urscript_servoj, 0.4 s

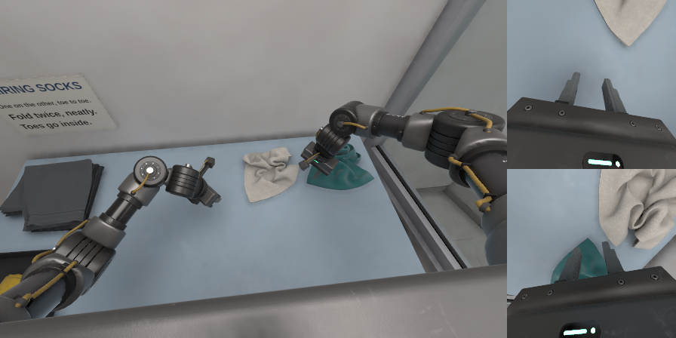R joints 65 32 -94 74 -59 -16 -6, 565 -263 909, 12 9 -99, 73 67 14, 38. L joints 28 15 -38 89 -72 -59 63, 506 93 910, 28 -24 -93, -75 -66 -6, 41. Torso joints 939. Base. Head -6 56. Camera 121 -7 1623, 55 -6 -83, -10 -99 0
servoj([1.1385, 0.5617, -1.6328, 1.2929, -1.0316, -0.2717, -0.0967]) # right
rq_move(168) # right
servoj([0.4946, 0.2636, -0.6626, 1.5520, -1.2653, -1.0265, 1.1016]) # left
rq_move(161) # left
set_torso([0.939])
set_base([0.000, 0.000, 0.0000])
set_head([-0.1036, 0.9791])

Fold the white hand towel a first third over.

servoj([1.1650, 0.4140, -1.7309, 1.0692, -0.9757, -0.2507, -0.3652]) # right
rq_move(161) # right
servoj([0.6013, 0.1427, -0.7932, 1.3104, -1.1561, -0.9215, 0.7972]) # left
rq_move(160) # left
set_base([0.000, 0.000, -0.0001])
